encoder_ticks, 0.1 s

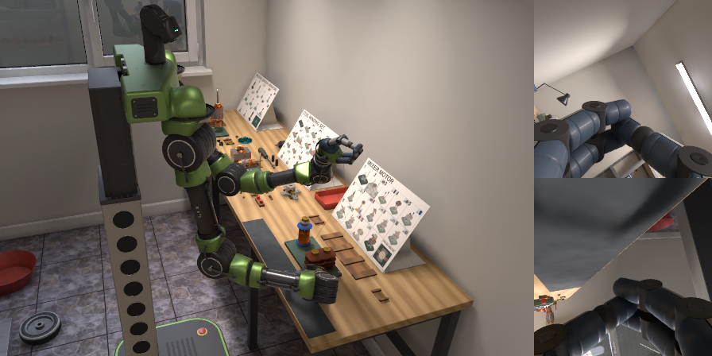R joints 34 5 85 64 -106 159, 394 -250 55, -41 79 -45, -90 -41 11, 0, tips 0 2 141, 12 1 145, -12 2 145. L joints -40 37 77 144 -59 34, 544 -331 553, 23 -87 44, -55 25 79, 0, tips 0 0 143, 12 -2 145, -12 -2 145. Torso joints 610. Base. Camera -110 -1357 1074, 31 83 -47, 94 -34 3
2440,2106,3017,2782,842,3860,0,0,2,141,12,1,145,-12,2,145,1595,2467,2929,3689,1378,2438,0,0,0,143,12,-2,145,-12,-2,145,610,0,0,2048

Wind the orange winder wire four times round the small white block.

2440,2088,3015,2761,846,3851,0,0,16,133,12,-14,137,-12,-13,137,1601,2454,2922,3696,1358,2430,0,0,-17,132,12,12,138,-12,12,138,610,0,0,2048
